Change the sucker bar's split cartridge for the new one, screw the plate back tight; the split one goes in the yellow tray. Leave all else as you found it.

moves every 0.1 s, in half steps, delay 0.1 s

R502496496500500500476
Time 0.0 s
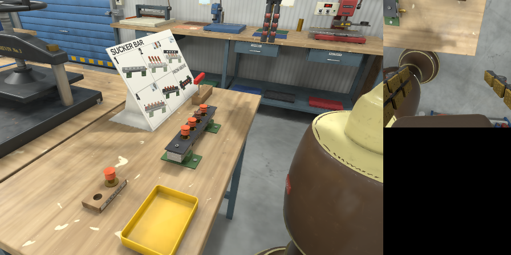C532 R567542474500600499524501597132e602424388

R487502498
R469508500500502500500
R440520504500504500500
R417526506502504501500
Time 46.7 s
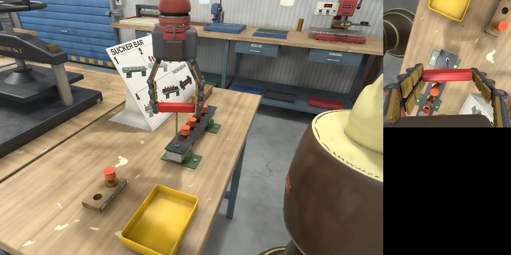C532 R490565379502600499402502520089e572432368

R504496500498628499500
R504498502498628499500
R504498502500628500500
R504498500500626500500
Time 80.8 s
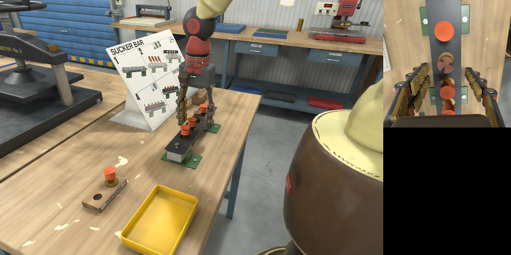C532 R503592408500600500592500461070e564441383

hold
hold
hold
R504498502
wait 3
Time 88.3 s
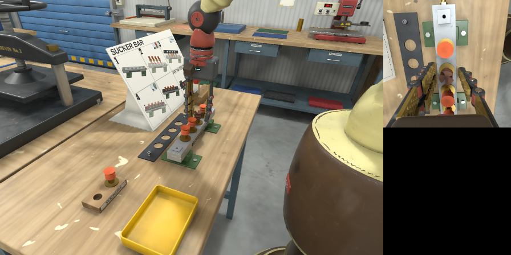C532 R505589414500600500592500461044e567439385

R499498497500500500472
hold
R501496498
hold
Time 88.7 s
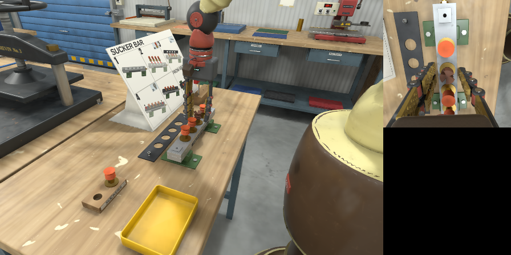C532 R505589414500600500592500461044e566440385

hold
hold
hold
hold
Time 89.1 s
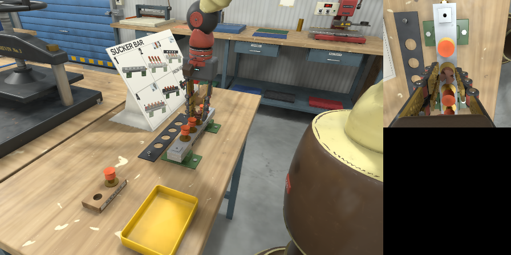C532 R505589414500600500592500461025e566440385

hold
hold
R502496501500500500491
R502488501
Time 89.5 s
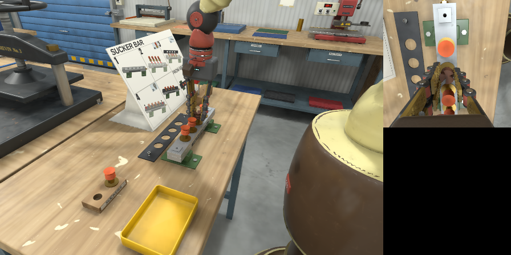C532 R505589414500600500592500461024e566440385

R503478499
R503472499
R503468499
R500450496
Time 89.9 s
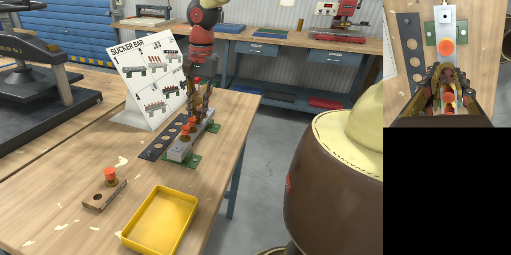C532 R505585414500600500592500461024e569438384

R498432486
R490428457
R485442428
R479466403
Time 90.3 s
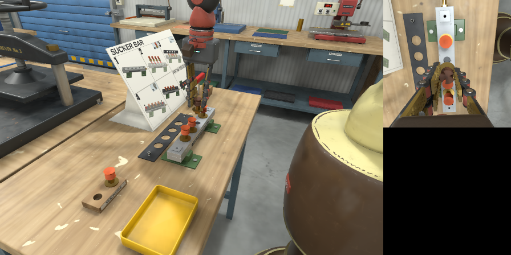C532 R504573408500600500592500461024e576432377

R475486392
R475498387
R475500389
R476498390
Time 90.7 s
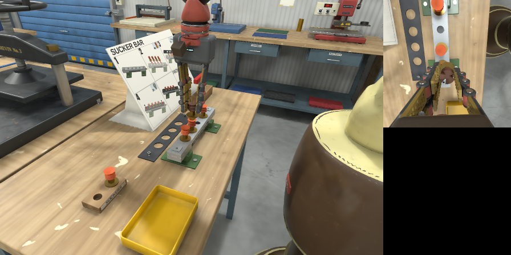C532 R499571387501600501592500461024e575432370

R476498390
R476498390
R475498389
R475498389
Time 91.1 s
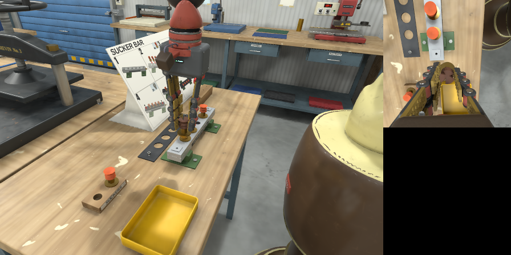C532 R494571365500600501592500461024e572433362

R476498390
R478500391
R477504393
R479524407
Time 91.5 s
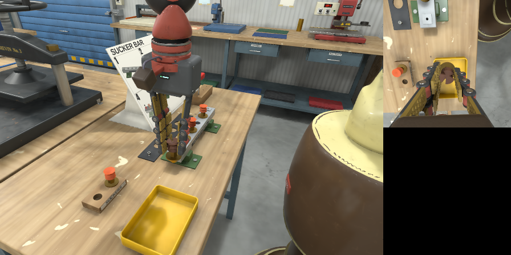C532 R489571342500600501592500461024e567435354

R483546427
R492556458
R497550483
R503532499
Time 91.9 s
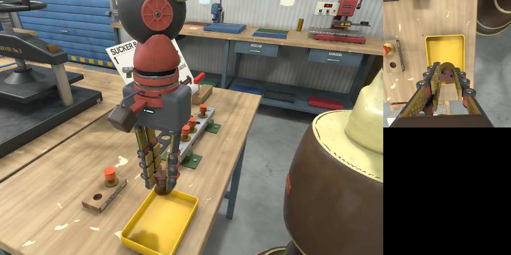C532 R485580329501600501592500461024e559440349

R504514502
hold
hold
hold
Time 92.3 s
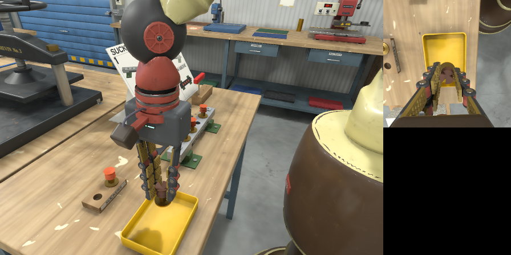C532 R486583329500600500592500461024e559441349

hold
hold
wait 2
R503496504
hold
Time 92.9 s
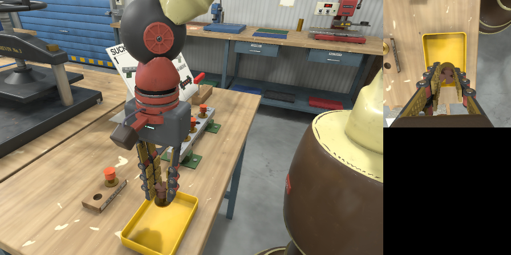C532 R485583329500600500592500461024e558441349

hold
hold
R501518503
R498540504
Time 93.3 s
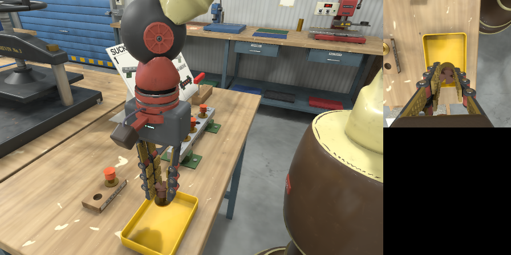C532 R485584329500600500592500461024e558441349

R497558505
R498558504499500502500
R503546504
R504530502
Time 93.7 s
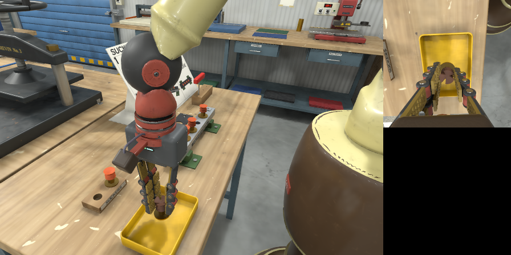C532 R484596330500600500592500461024e551447347

R504516502
R504510502500500500522
hold
R500498500
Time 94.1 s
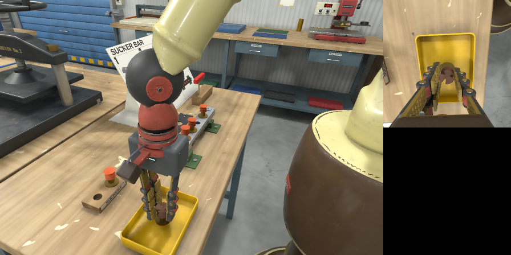C532 R485599330500600500592500461024e549449347

hold
hold
R504496502
hold
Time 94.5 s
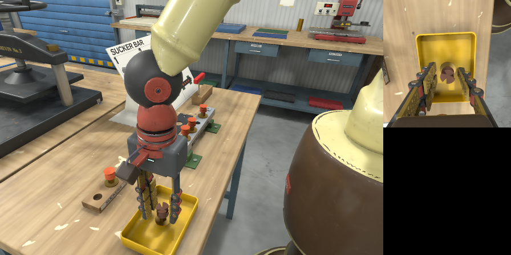C532 R484599330500600500592500461046e549449347

hold
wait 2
R502472501
R501446503
R494422508
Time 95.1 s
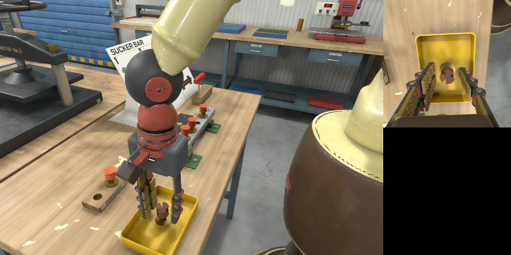C532 R484596330500600500592500461046e552446348

R484424519
R455440538
R428466556
R412486570
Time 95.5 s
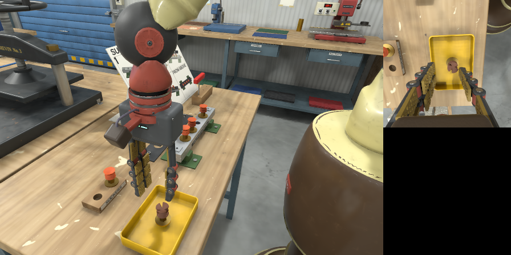C532 R479583335500600500592500461046e552444352

R408494573
R414496571
R421498566
R436506553
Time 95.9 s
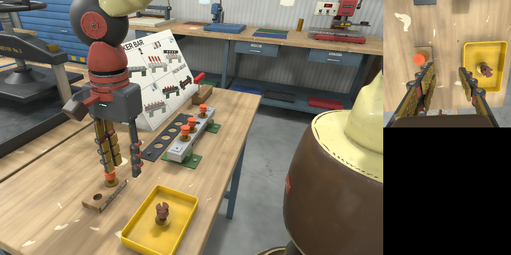C532 R460583349501600500592499461046e541450357

R455514536
R479514519
R495508506
hold
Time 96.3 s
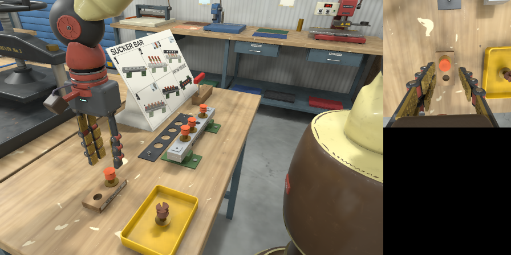C532 R451586355501600500592499461046e536455359

hold
hold
hold
R499518506
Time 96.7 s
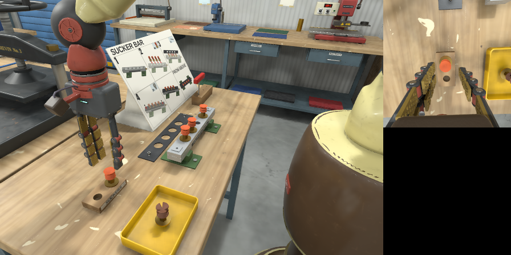C532 R451586355500600500592500461046e536455359

R497540510
R500552509
R500544504
R504528502
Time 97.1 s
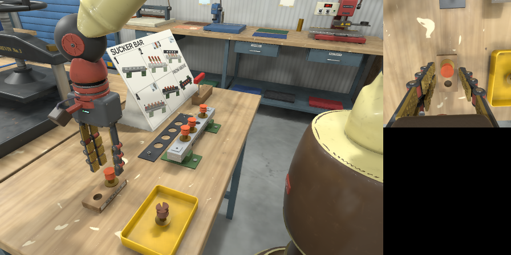C532 R450594356501600500592499461046e532459360

R504516500
hold
hold
hold
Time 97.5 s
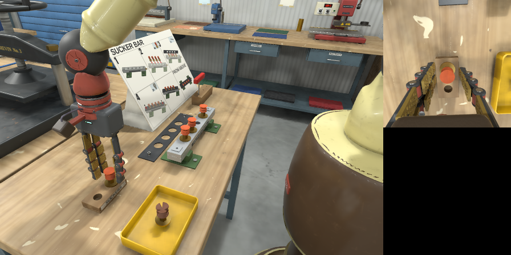C532 R451598356500600500592500461046e531461360

R502496501499500502466
hold
hold
hold
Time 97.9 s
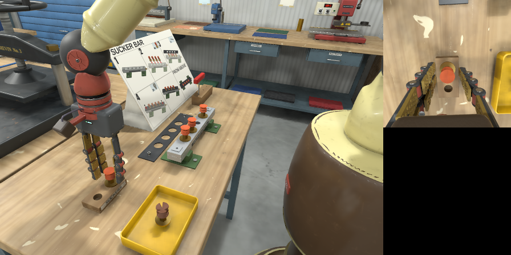C532 R451598356500600500592500461041e532460360

hold
hold
hold
hold
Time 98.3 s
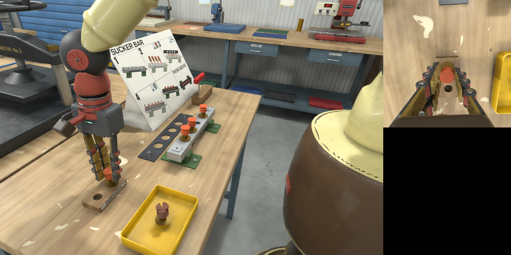C532 R451598356500600500592500461024e532460360

hold
hold
hold
hold
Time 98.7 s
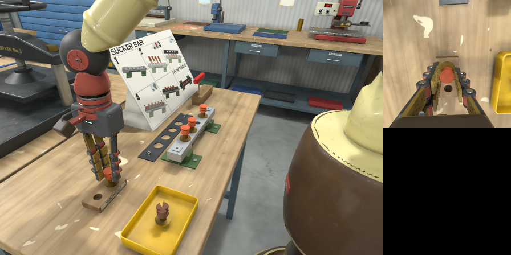C532 R451598356500600500592500461024e532460360

R503488504
R503478504
R502470501500500500500
R503466499
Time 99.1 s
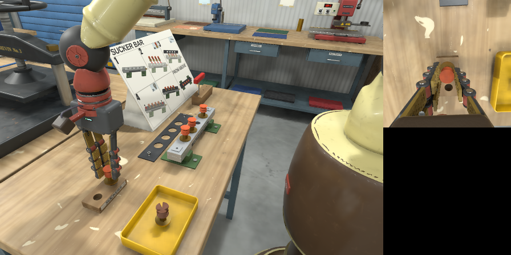C532 R450595356499600500592500461024e533459360

R504450500
R504428502
R504406504
R509400509
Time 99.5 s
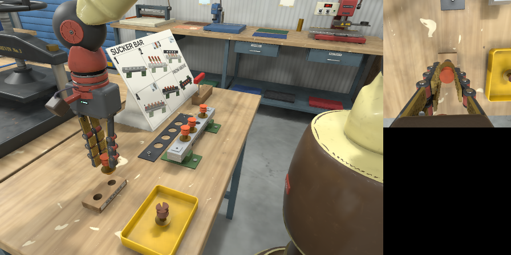C532 R451582356499600500592501461024e538453360

R525408526
R544428546
R564456565
R575478578
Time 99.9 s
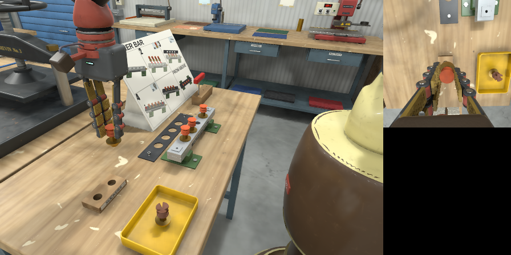C532 R458568364499600500592501461024e549443364

R580494582
R579498584
R579498584
R580498582
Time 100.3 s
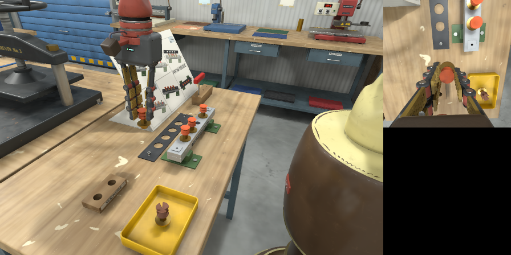C532 R473567380499600499592500461024e560438370

R582498583
R582496583
R581496585
R579498584
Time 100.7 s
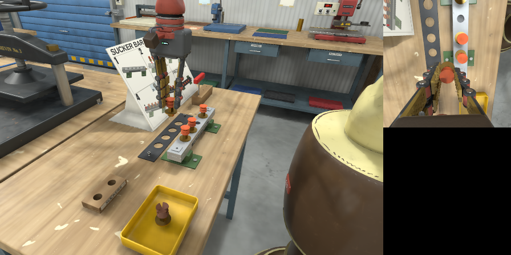C532 R489567397499600499592500461024e570434375

R577500583
R574502577
R557508560
R539514539
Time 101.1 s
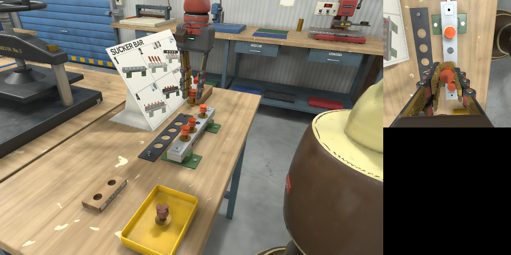C532 R503568412499600499592500461024e577432379

R520514519
R508510506
hold
hold
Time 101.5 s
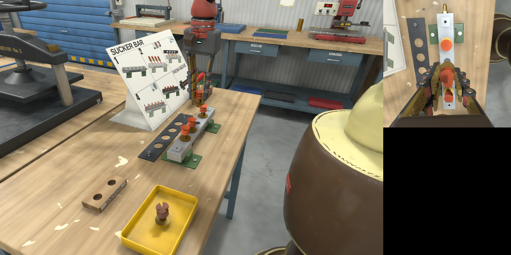C532 R506571414500600499592500461024e577433380

hold
hold
hold
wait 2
R501498498
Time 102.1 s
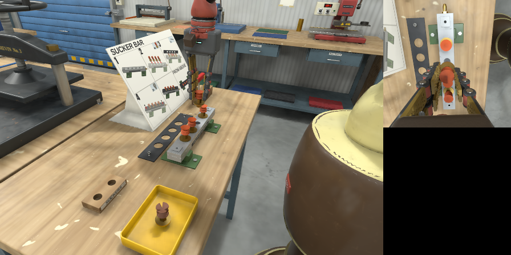C532 R506571414500600500592500461024e577433380

hold
hold
hold
R501516498502500501500
R500538496501500503500
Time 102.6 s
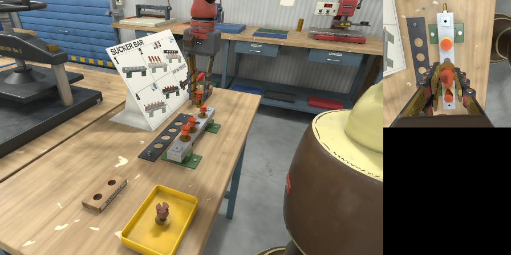C532 R505571414500600500592500461024e576433380

R502552496501500503500
R501548498
R503540499
R503530499
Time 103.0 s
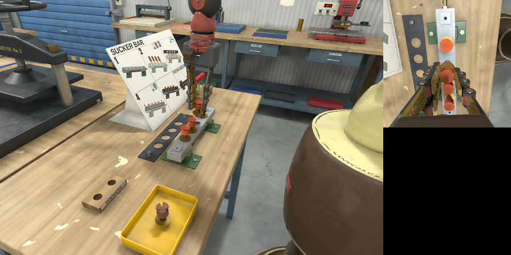C532 R505581414499600500592501461024e571437383

R503518499
hold
R502498501
hold
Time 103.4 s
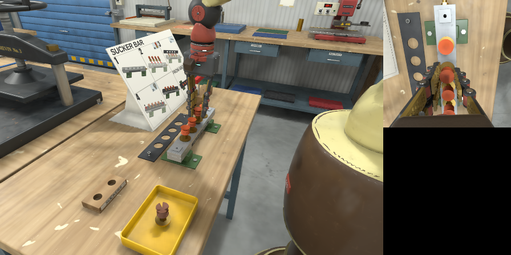C532 R505585413498600500592502461024e569438383

R502498501
hold
hold
hold
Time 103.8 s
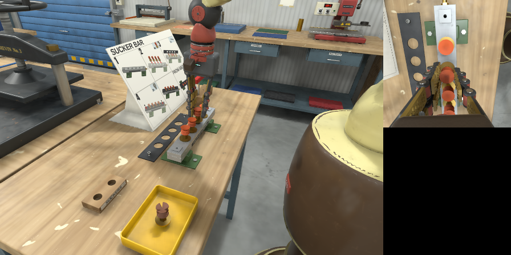C532 R505585414499600500592502461024e569438384

hold
R503498499
R503500499
R502504501
R502504501
R503504499
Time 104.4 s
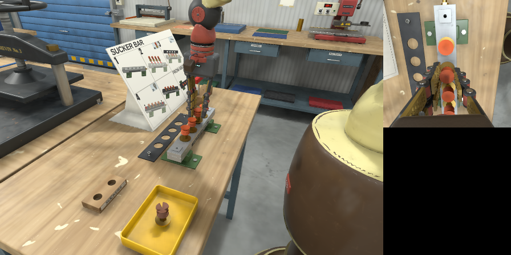C532 R505586414499600500592501461024e568438384

hold
hold
hold
hold
R502500501
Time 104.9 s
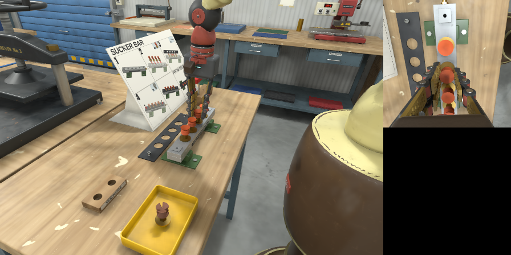C532 R505587414498600500592502461024e568438384

R502506501
R502508501
R503508499500500500520
R503504499
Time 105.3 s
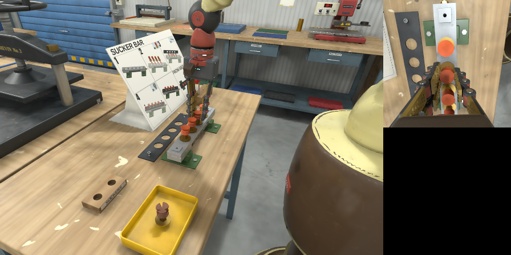C532 R505588414499600500592501461024e567439384

hold
hold
hold
hold
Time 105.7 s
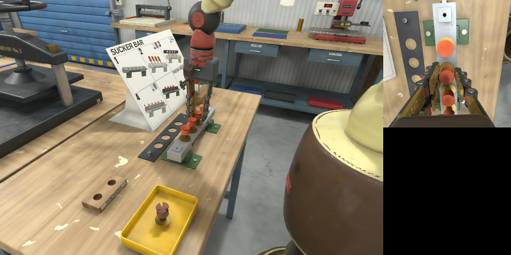C532 R505589414499600500592501461035e567440385

hold
hold
hold
hold
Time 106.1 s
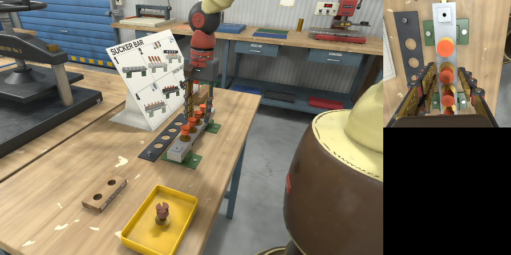C532 R505589414499600500592501461044e567439385

R502472501
R497448501500500500528
R478436505
R452446507
R420468514499500497500
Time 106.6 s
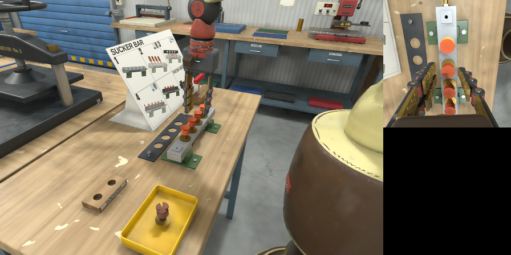C532 R503580414498600501592502461044e570437383

R403494516
R412530515
R435552510
R469558505
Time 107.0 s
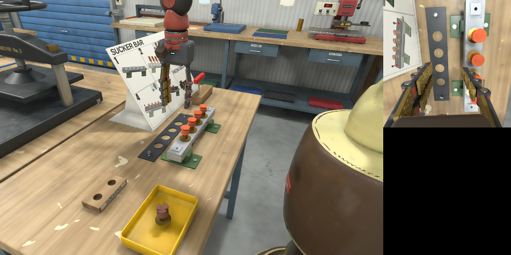C532 R484582417501600500592499461065e556444387

R490548502
R503530499
R504514500
hold
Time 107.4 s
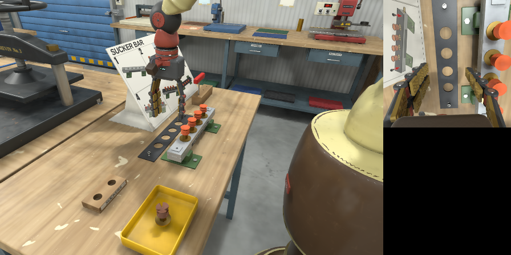C532 R482591417500600500592500461072e551448388

R502498501500500500500
hold
hold
hold
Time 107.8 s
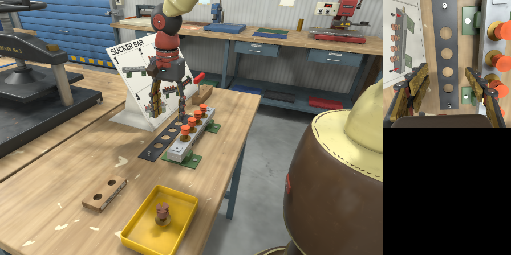C532 R481591417500600500592500461072e551448389

R503520499
R501542498
R501560498
R500556500
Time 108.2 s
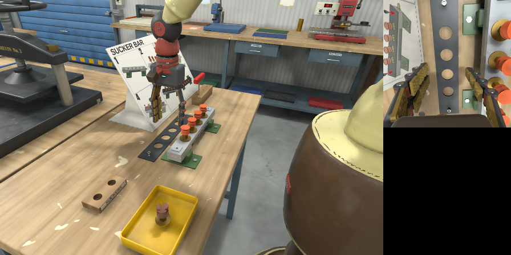C532 R481598417500600500592500461072e548452390

R503546499
R503530499
R503516499
R503510499
